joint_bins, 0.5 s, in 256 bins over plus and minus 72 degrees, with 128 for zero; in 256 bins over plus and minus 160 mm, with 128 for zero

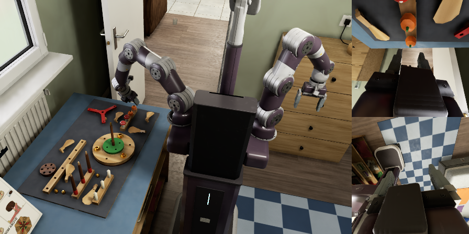R joints 49 3 2 128 1 48 -49, 244 -372 314, 0 0 -100, 0 -100 0, 94. L joints 66 43 21 95 65 35 37, 335 538 88, 50 -16 -85, 31 95 1, 44. Torso joints 666. Base. Camera -994 54 1166, 75 13 -65, 21 -98 5

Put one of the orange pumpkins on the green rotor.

128 128 128 128 128 128 128 255 128 136 133 121 137 126 117 120 128 128 128 128
